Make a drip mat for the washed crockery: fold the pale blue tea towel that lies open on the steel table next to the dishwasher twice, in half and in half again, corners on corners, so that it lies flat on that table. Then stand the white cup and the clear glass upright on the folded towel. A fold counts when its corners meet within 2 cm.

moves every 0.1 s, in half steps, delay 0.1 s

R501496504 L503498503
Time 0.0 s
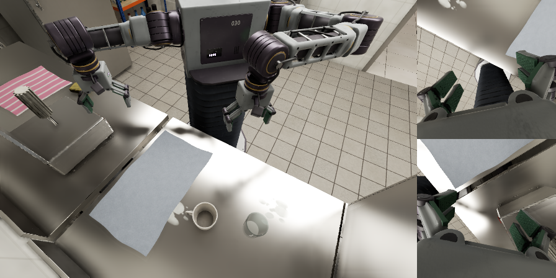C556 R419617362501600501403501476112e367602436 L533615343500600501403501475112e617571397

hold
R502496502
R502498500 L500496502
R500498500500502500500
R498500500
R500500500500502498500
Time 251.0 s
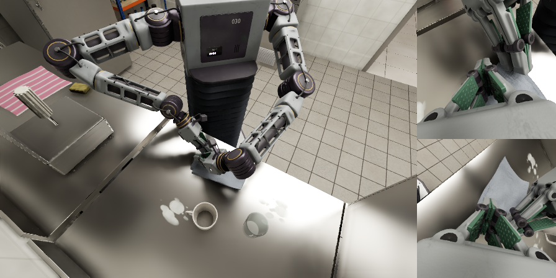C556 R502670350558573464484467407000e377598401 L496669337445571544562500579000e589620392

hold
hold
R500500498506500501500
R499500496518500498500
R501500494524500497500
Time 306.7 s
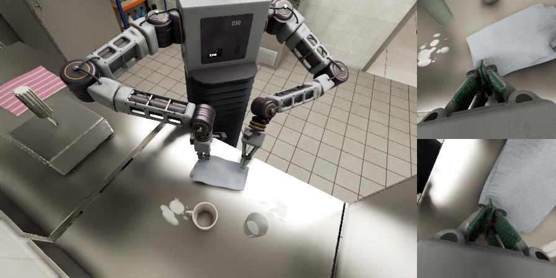C556 R499673344501600499483499402000e403599372 L540670334474574438408500539000e640629423

L502502502
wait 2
L500500502
L502500502
R498506502 L504500501
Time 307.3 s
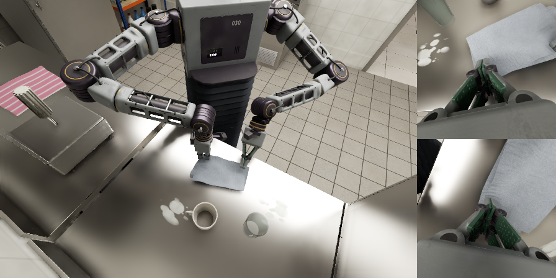C556 R499673344501600499483499402000e403599372 L540670334474574438408500539000e640629423

L506500501
R498504502 L508500500
L508500498
L508500498
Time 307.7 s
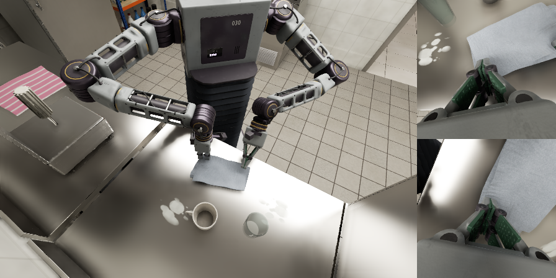C556 R499673344501600499483499402000e403599372 L542670334474574438408500539000e641629424

L508500498
L508500500
L506500501
hold
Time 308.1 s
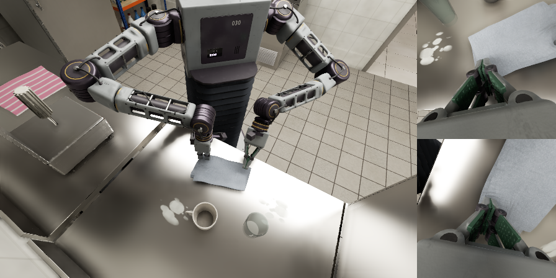C556 R499673344501600499483499402000e403599372 L543670333474574438408500539000e641629425

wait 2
L504500499
L506500499
L508500498
L508500498
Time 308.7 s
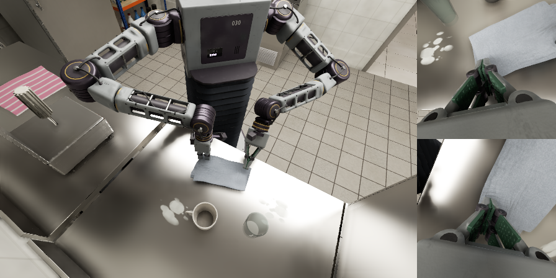C556 R499673344501600499483499402000e403599372 L543670333474574438408500539000e642629425

L508500498
L508500498
hold
hold
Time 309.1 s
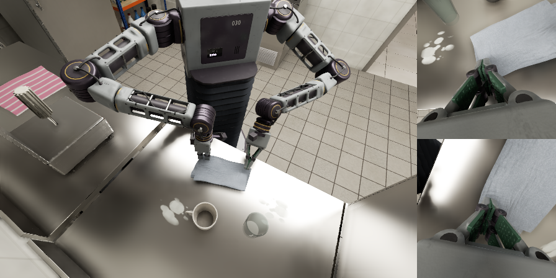C556 R499673344501600499483499402000e403599372 L544670333473574438408500539000e642628425

L500498502500500500500
L502498500
L504496499500500498500
L505492503
L502488508
L501482514
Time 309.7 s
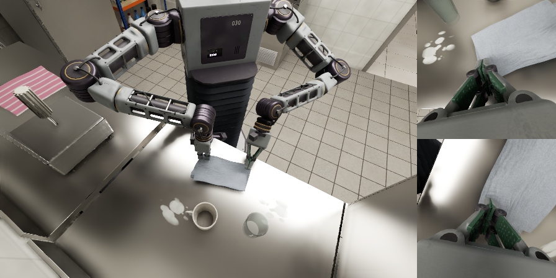C556 R499673344501600499483500401000e403599372 L545669333474574439408500539000e642628425

L500478518
L500480516
L499486513
L501492506
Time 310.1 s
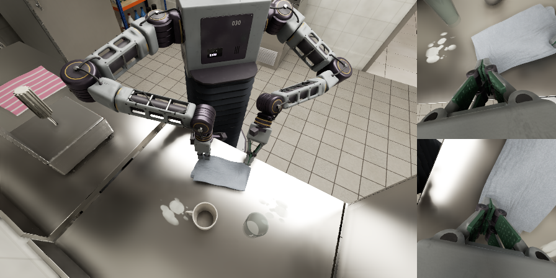C556 R499673344501600499483499402000e403599372 L545666336474574438408500539000e644627426

hold
hold
L498498502
hold
hold
L498498502
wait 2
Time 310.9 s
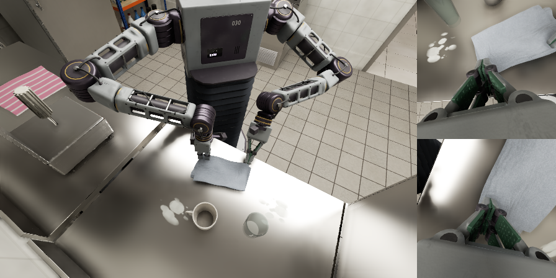C556 R499673344501600499483499402000e403599372 L545665337474574438408500539000e644627427

hold
R498496502500500500500
R498494502
R498488502
R498480502 L498496502
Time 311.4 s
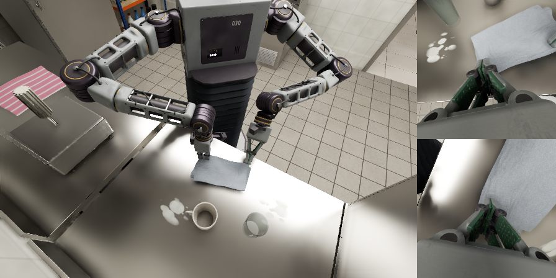C556 R498672344501600499483500402000e403599372 L545665336474574439408500539000e644627426

R492478500498502492500
R485480497496502484500
R474484492494504473500
R465488489492504463500
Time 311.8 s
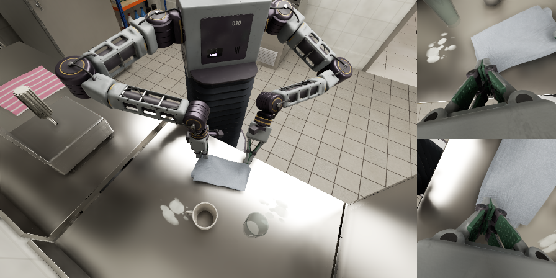C556 R496668343509600498482499402000e398598376 L544665336474574439408500539000e644627426

R460490486491504459500
R460490486490504457500
R464492486491504459500
R466494485491504461500 L502498502
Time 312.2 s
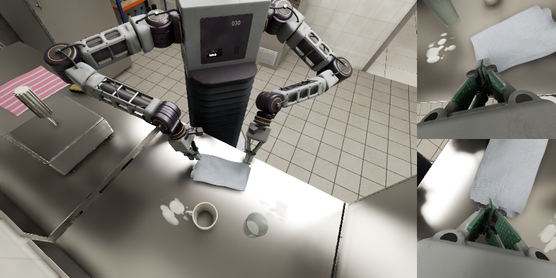C556 R488667340538592490478499403000e382597393 L544665337474574438408500539000e644627426

R468498485491504461500
R470502486492504463500
R472504486492502465500
R472506486492502465500
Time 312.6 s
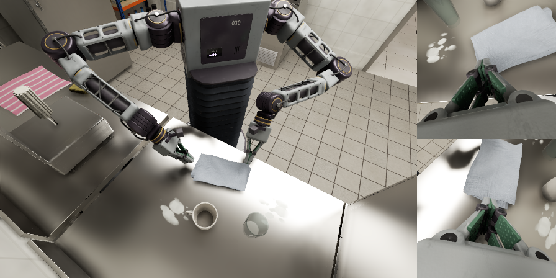C556 R481667336562577483474500403000e373596409 L544665336474574439408500539000e644627426

R477504489494502473500
R484502491496504480500
R493498495495502489500
hold
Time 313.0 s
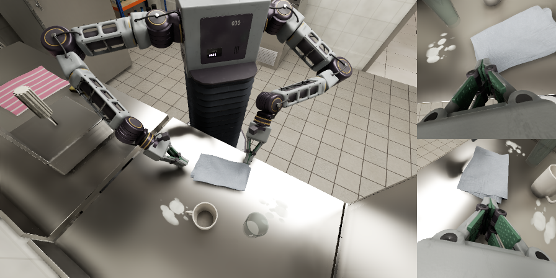C556 R476668333574563478472501404000e370594415 L544665336474574439408500539000e644627426

hold
hold
R503478497501500504532 L503480505
R508456490502500508540 L504460509
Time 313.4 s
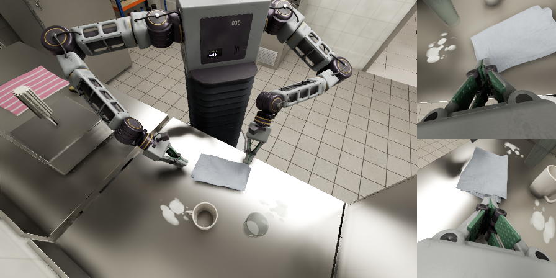C556 R476668333575563478472500404000e370594416 L544665336474575439408500539000e644627426

R513430483503500512540 L507436515
R514416478505500513540 L513424520502500500500
R516412472505500515540 L524420535510494498500
R519420465504500520538 L539424553518488496500e521454501
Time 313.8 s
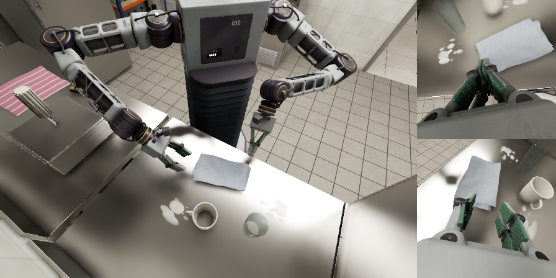C556 R478653329569570480472500404060e371593414 L546651340474575439408500539000e646623426

R524448453506500525500e535502420 L551434571528484496500
R530474444509500533513e553502398 L559442579534480494500
R533488439510502535500e569498388 L559446581534480494500
R531496440510502537500 L556452577534480494500
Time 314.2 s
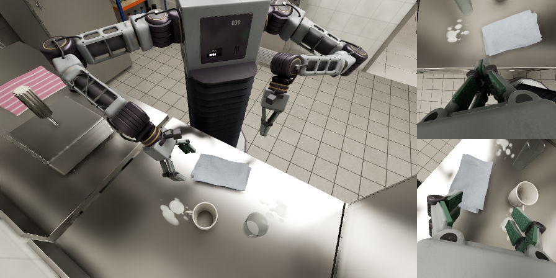C556 R484644317553583485473501404099e378594398 L557637355484587453404496526000e651613429

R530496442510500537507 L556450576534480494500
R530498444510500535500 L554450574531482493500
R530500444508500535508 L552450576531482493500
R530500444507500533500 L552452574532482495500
